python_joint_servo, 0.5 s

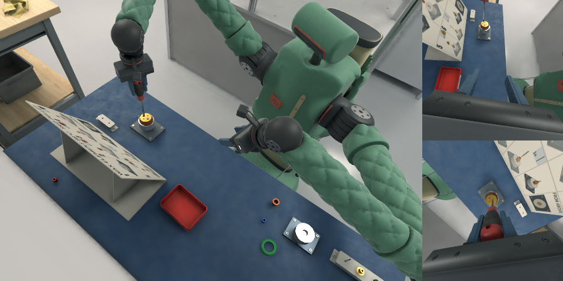R joints -22 131 37 113 128 -83 143, 637 -327 238, 0 0 -100, 98 -20 0, 33. L joints 105 49 -71 125 -58 67 -9, 548 30 270, 0 -67 -75, -100 0 0, 58. Torso joints 454. Base. Camera 936 283 900, -43 -36 -82, -73 68 8
right.servo_j([-0.381, 2.289, 0.651, 1.972, 2.229, -1.448, 2.496])
right.gripper.move(0.033)
left.servo_j([1.825, 0.861, -1.246, 2.181, -1.019, 1.161, -0.155])
left.gripper.move(0.058)
torso.move(0.454)
base.move(0.000, 0.000, 0.000)

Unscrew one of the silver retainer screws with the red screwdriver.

right.servo_j([-0.349, 2.314, 0.609, 1.998, 2.255, -1.409, 2.717])
right.gripper.move(0.000)
left.servo_j([1.825, 0.860, -1.246, 2.180, -1.018, 1.162, -0.155])
